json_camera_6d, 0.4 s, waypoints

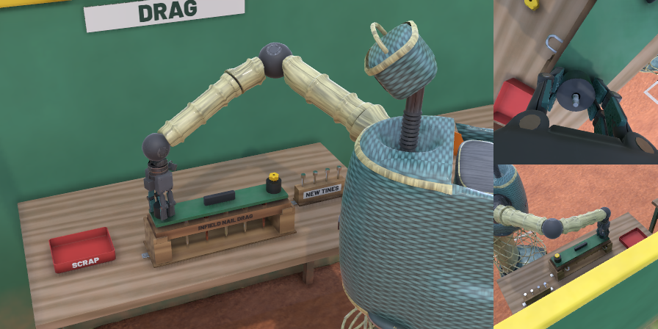R -278 145 2080, 1 86 50, 66 37 -65, 52. Camera 2116, 0 -86 -51
{"arm": {"position": [-0.278, 0.145, 2.080], "rotation": [0.748, -0.340, 0.570, 0.664, 0.371, -0.650], "gripper": 0.052}}

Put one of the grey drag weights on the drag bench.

{"arm": {"position": [-0.278, 0.130, 2.071], "rotation": [0.746, -0.338, 0.574, 0.666, 0.371, -0.647], "gripper": 0.042}}
